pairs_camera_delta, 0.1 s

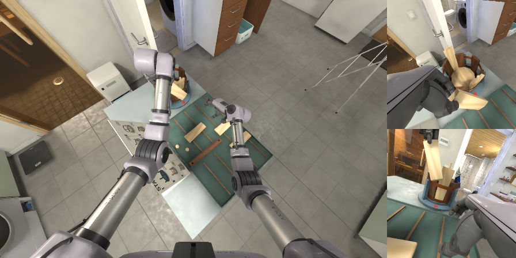R 100 -113 850, -40 24 88, -44 -90 4, 65, tips 15 7 124, 24 86 125, 5 86 125, -11 40 66, -27 38 60. L -135 -224 693, 37 43 82, 54 62 -57, 10, tips 15 -33 124, 21 -58 125, 5 -58 125, -12 -43 56, -28 -40 51. Base. Head 0 69. Camera 856, 0 -36 -93

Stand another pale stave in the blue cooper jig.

R: position x=+46 y=+30 z=+10 rotation rx=-1.0 ry=+8.9 rz=-8.8 grip=+1 thumb thumb_x=+0 thumb_y=+0 thumb_z=+0 index index_x=+0 index_y=+0 index_z=+0 middle middle_x=+0 middle_y=+0 middle_z=+0 ring ring_x=+0 ring_y=+0 ring_z=+0 little little_x=+0 little_y=+0 little_z=-1 | L: position x=-23 y=-17 z=-26 rotation rx=+5.0 ry=-3.4 rz=+17.4 grip=-10 thumb thumb_x=+2 thumb_y=-16 thumb_z=-5 index index_x=-1 index_y=+8 index_z=-3 middle middle_x=+0 middle_y=+7 middle_z=-2 ring ring_x=+0 ring_y=+0 ring_z=+0 little little_x=+0 little_y=+0 little_z=+0 | base forward=+0 left=+0 turn_left=+0.0
